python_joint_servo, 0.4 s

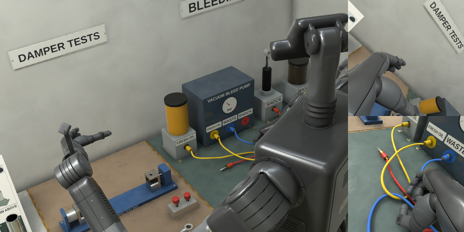R joints 46 78 -94 73 -13 36 107, 347 -465 19, -13 40 -91, 96 29 -1, 11, tips 18 28 106, 18 66 108, 6 44 74, -10 40 65, -21 39 59. L joints 39 25 -9 94 68 -61 66, 589 140 387, 14 -97 -17, -96 -18 21, 96, tips 15 12 123, 21 -106 124, 4 -106 125, -13 -107 122, -28 -104 102. Torso joints 395. Base. Camera -305 806 1124, 55 -63 -54, -79 -61 -8
right.servo_j([0.801, 1.355, -1.638, 1.265, -0.225, 0.629, 1.860])
right.gripper.move(0.011)
right.move_thumb(0.018, 0.028, 0.106)
right.move_index(0.018, 0.066, 0.108)
right.move_middle(0.006, 0.044, 0.074)
right.move_ring(-0.010, 0.040, 0.065)
right.move_little(-0.021, 0.039, 0.059)
left.servo_j([0.672, 0.435, -0.154, 1.647, 1.182, -1.066, 1.144])
left.gripper.move(0.096)
left.move_thumb(0.015, 0.012, 0.123)
left.move_index(0.021, -0.106, 0.124)
left.move_middle(0.004, -0.106, 0.125)
left.move_ring(-0.013, -0.107, 0.122)
left.move_little(-0.028, -0.104, 0.102)
torso.move(0.395)
base.move(0.000, 0.000, 0.000)

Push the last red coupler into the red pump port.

right.servo_j([0.903, 1.469, -1.663, 1.516, -0.386, 0.444, 2.132])
right.gripper.move(0.012)
right.move_thumb(0.018, 0.028, 0.107)
right.move_middle(0.006, 0.043, 0.075)
